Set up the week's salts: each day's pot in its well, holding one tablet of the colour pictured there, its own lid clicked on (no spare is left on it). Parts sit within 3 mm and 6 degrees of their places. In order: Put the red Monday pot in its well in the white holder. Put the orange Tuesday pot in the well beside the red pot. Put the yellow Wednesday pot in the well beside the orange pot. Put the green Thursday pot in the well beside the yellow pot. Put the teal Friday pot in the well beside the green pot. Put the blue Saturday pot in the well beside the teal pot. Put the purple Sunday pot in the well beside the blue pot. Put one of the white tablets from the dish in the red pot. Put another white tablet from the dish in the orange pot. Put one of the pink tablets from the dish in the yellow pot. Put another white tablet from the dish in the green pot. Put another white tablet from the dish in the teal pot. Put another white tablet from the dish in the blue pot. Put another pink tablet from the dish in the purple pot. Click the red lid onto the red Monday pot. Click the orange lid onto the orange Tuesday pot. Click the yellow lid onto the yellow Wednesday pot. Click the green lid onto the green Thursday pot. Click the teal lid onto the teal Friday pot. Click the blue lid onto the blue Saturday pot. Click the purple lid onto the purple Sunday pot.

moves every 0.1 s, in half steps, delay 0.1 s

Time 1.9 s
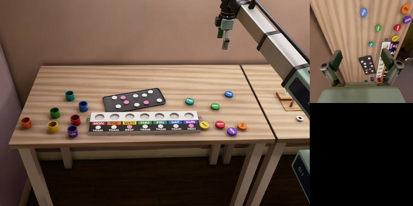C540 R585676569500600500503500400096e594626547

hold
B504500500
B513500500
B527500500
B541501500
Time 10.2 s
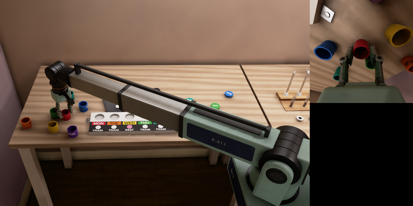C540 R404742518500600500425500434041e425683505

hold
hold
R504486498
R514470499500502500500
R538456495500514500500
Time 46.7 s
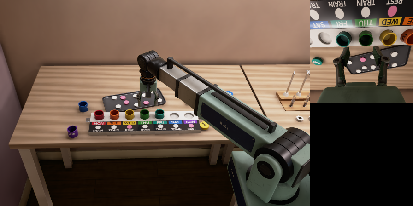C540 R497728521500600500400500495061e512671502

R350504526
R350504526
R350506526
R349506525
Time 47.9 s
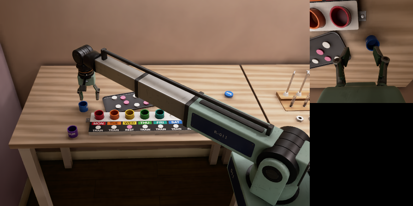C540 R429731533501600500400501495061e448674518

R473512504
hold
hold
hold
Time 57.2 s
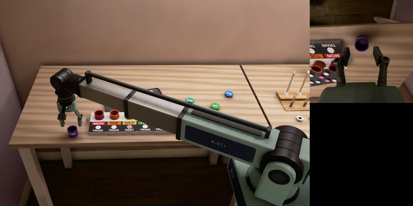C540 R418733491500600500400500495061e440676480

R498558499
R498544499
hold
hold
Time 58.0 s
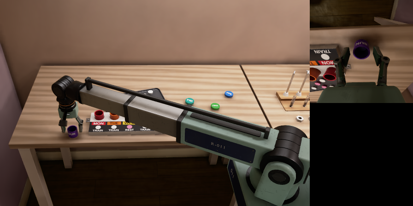C540 R418742491500600500400500495061e440683479

hold
hold
hold
R500500500500500500492
hold
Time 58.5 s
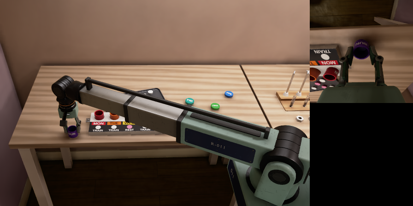C540 R418742491500600500400500495041e440683479

hold
R504480501
R513456503
R540432508
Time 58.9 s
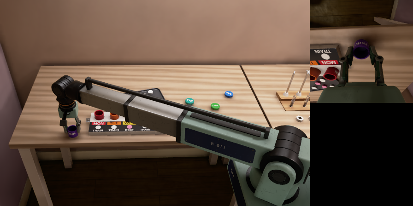C540 R418741491500600500400500495041e440683479

R572424516
R606434523
R630452528
R645474530
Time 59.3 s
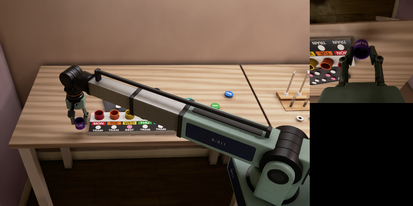C540 R429730494500600500400500495041e448674481

R652486533
R655492533
R655494533
R655496533
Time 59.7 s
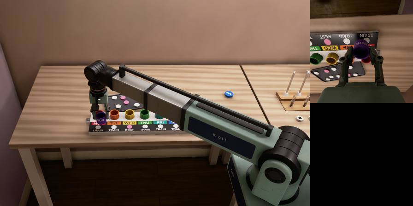C540 R452727499500600500400500495041e470671484

R654496535
R654496535
R654496535
R655496533
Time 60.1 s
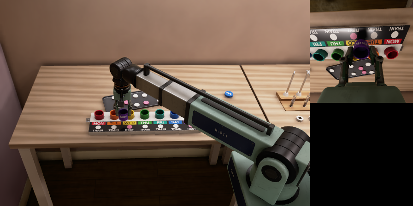C540 R476727504500600500400500495041e492670487

R655496533
R655496533
R653496532
R652496533
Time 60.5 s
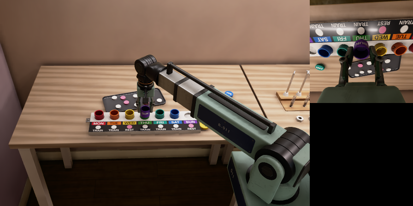C540 R500726509500600500400500495041e514669490

R654496535
R654496535
R655498533
R651504532
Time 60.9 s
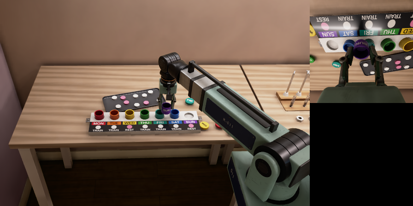C540 R524725515500600500400500495041e534669493

R643512531
R616526524
R582534517
R548530509
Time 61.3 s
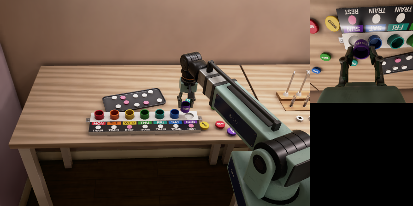C540 R545728519500600500400500495041e553670496

R522518505
hold
hold
R500502500
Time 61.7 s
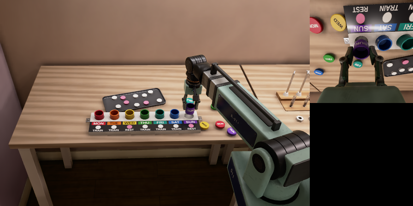C540 R549731520500600500400500495041e558673497

hold
R500504500
R500520500
R500536500
R500546500
R500544500
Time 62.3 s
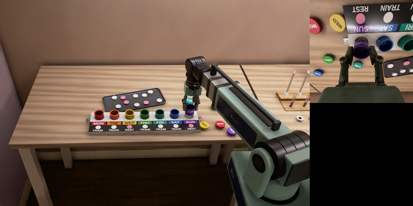C540 R549733520500600500400500495041e558675497

R500534500
R500524500500500500513
hold
hold
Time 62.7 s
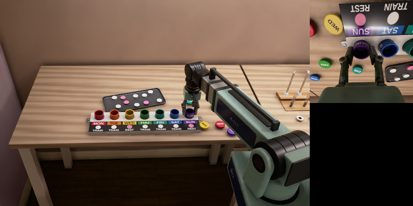C540 R549739520500600500400500495042e558680497

hold
hold
hold
R498478499
R493456502
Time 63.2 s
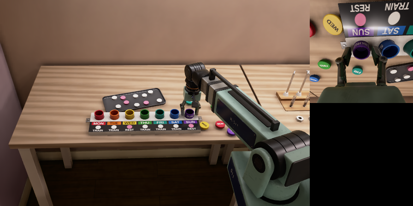C540 R549740520500600500400500495054e558681497

R466436506
R433432514500500500484
R395452522
R370478527
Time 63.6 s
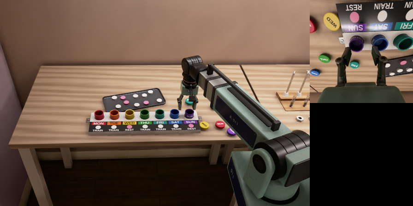C540 R543731521500600500400500495051e554674498

R355500530
R347510531
R344512531
R342514532
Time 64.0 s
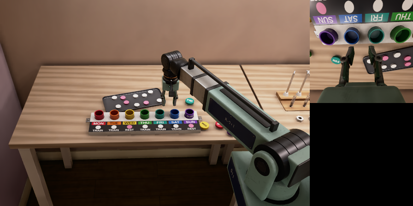C540 R521730526501600500400501495038e536672503

R342514532
R344514531
R344514531
R344514531
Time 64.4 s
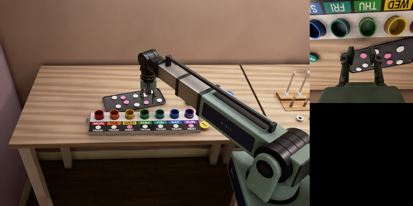C540 R497732531501600500400501495038e514674510

R347518531
R352520530
R376526524
R406528518
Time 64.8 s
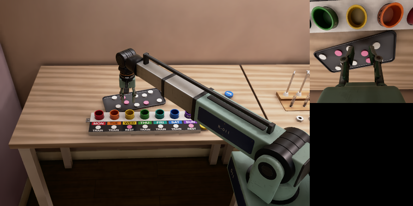C540 R474735536501600500400501495038e492676516

R444522511
R472512505
hold
hold
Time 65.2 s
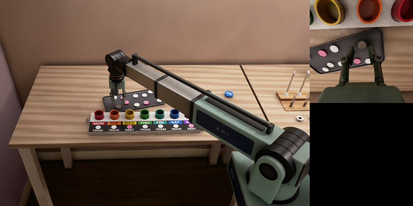C540 R464738537501600500400501495038e481680519

hold
R497526500
R497548500
R497552500
R499538502
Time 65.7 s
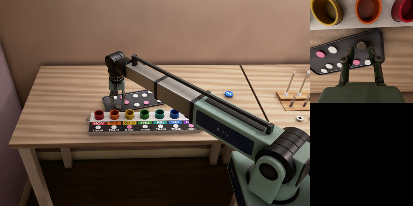C540 R464741537500600500400500495038e481682519

R500518500
hold
hold
R500502500500500500478
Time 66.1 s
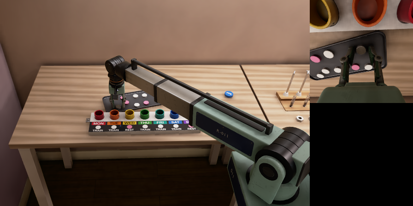C540 R464745538500600500400500495038e481686519

hold
R500500500
hold
hold
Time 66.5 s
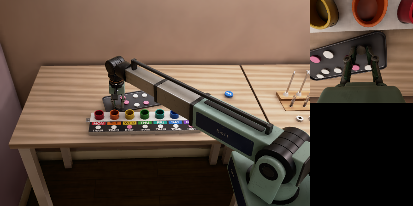C540 R464746537500600500400500495025e481686519

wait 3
R497484497
R491468489
R476450472
R460438454
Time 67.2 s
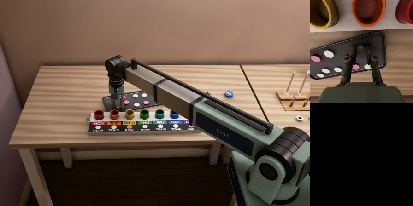C540 R463744537500600500400500495025e480685519

R443434434
R432436422
R426444417
R427454418
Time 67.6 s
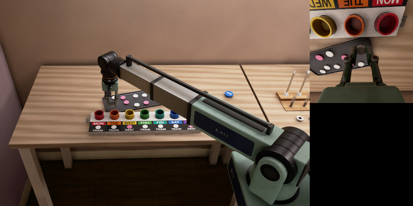C540 R456734529500600500400500495025e474677511

R438472430
R451488446
R469498466
hold
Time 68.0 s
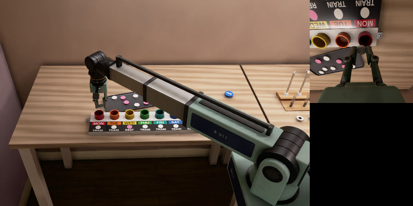C540 R446729517500600500400500495025e465672502

hold
hold
hold
R501522498
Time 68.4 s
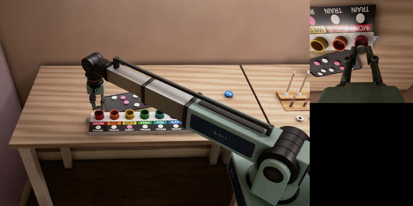C540 R444729515500600500400500495025e463672500

R501540498
R501544498
R500532500502500501513
hold
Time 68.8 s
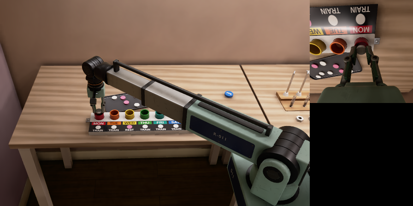C540 R444734515500600500400500495025e464675500

hold
R500502500
hold
hold
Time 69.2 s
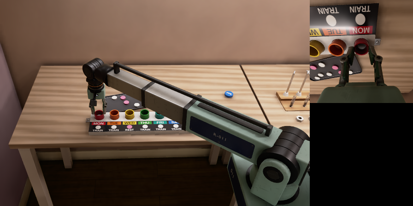C540 R444735515500600500400500495038e464677499

hold
hold
R510488506
R524476515
R554472532500494500500
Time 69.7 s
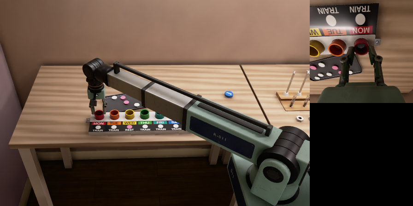C540 R444735515500600501400500495038e464677499

R580478548498486499500
R604492563498480499500
R616502571500478500500
R621510573500478500500
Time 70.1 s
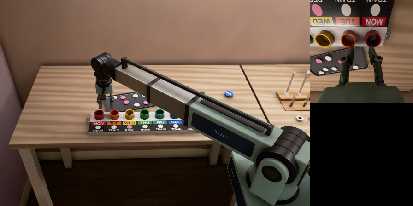C540 R454731521500600500401500490038e473674505

R623516574500476500500
R620520572500476500500
R614524569500476500500
R594526555501476498500
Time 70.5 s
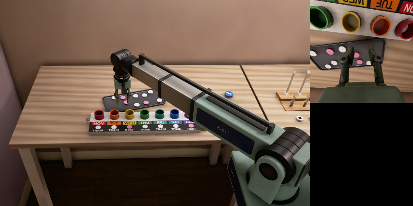C540 R473733533500600500403500478038e490676514

R571528543501478498500
R542522525501484498500
hold
hold
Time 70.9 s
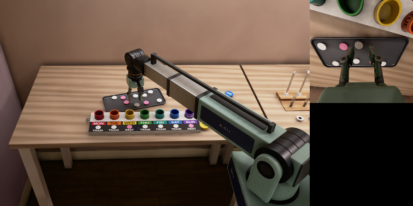C540 R486737540500600500406500466038e501679520

R502502501
hold
hold
R499524502500506500500
R500546503500510500500
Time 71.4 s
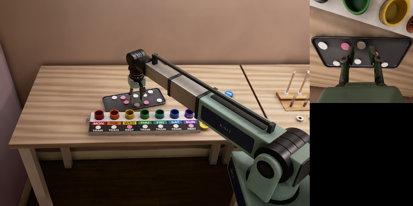C540 R487738541500600500406500465038e502680521

R500550503500510500500
R500538503
hold
R500508500500502500500
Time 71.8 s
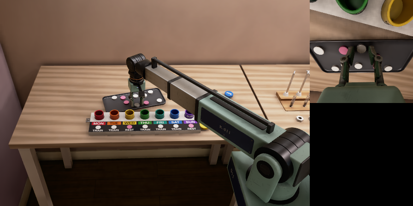C540 R487744541500600500405500469038e502685521

hold
R500500500500500500478
hold
R500500500500500500500
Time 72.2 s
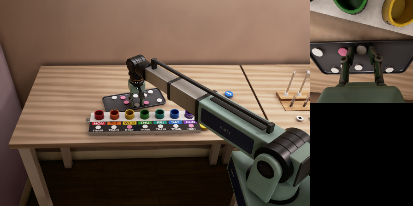C540 R487745541500600500405500470038e502686521

hold
hold
hold
R497482497
R492462491
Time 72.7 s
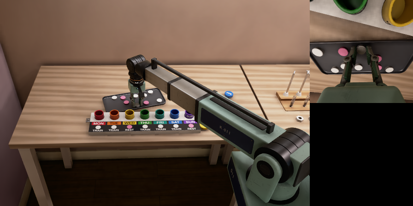C540 R487745541500600500405500470025e502686521

R470444470500508500500
R448438446500514500500
R425438424500520500500
R413442411500524500500
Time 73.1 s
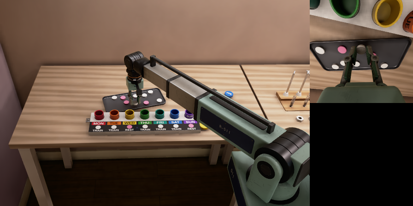C540 R483739538500600500404500472025e499680518

R406448406500524500500
R408456407499524502500
R421472420499524502500
R439488439499524502500
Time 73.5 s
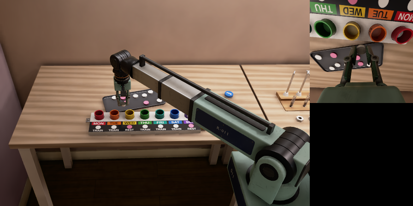C540 R469730524500600501401500485025e487673506

R462498461
hold
R494500492500504500500
R497500497
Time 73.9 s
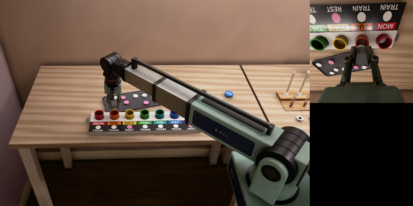C540 R462729516500600500400500495025e481672500

hold
hold
R500522500
R500542500
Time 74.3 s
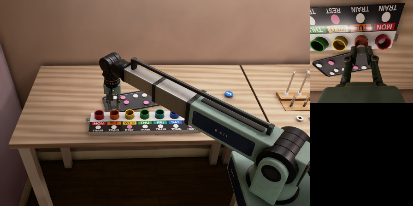C540 R461729516500600500400500495025e480672499

R500544500
R500532500500500500513
hold
hold
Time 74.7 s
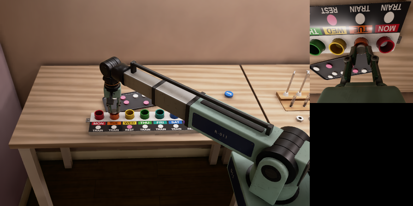C540 R461734516500600500400500495025e480676499

R500502500
hold
hold
hold
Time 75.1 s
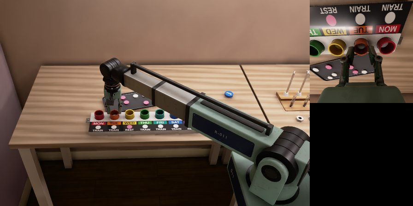C540 R462735516500600500400500495038e480677499

hold
R490492499
R477482499
R450478497
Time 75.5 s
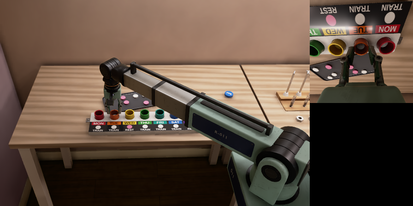C540 R461735516500600500400500495038e480677499

R426480495500500500484
R409488494
R403496494
R416506495
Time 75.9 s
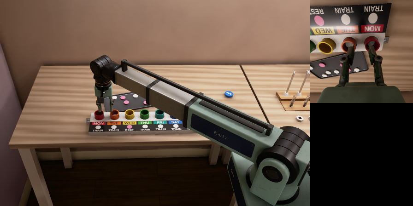C540 R450732515500600500400500495038e471674499

R437518497
R463532498
R483542499
R494548498
